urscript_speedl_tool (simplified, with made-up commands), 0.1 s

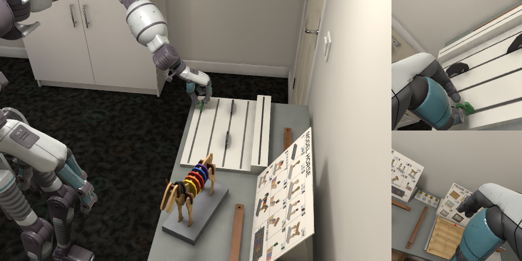R -280 619 551, 1 100 0, 95 -1 -30, 119, tips 21 -14 152, 30 130 154, 6 130 155. L 6 1103 1487, 11 99 0, -99 11 -7, 4, tips 21 -40 153, 24 -76 155, 9 -54 93. Base. Camera 1152, -1 65 76, 100 2 0

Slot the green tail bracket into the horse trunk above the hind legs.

right: speedl(in_tool([0.000, 0.000, 0.000, 0.00, 0.00, 0.00]), a=5)
right: rq_move(0)
right: set_thumb([0.000, 0.000, 0.000])
right: set_index([0.000, 0.000, 0.000])
right: set_middle([0.000, 0.000, 0.000])
left: speedl(in_tool([0.001, -0.007, 0.011, 0.00, 0.00, 0.00]), a=5)
left: rq_move(255)
left: set_thumb([0.000, -0.030, 0.000])
left: set_index([0.001, 0.032, 0.000])
left: set_middle([0.000, 0.000, 0.000])
set_base([0.000, 0.000, 0.00])
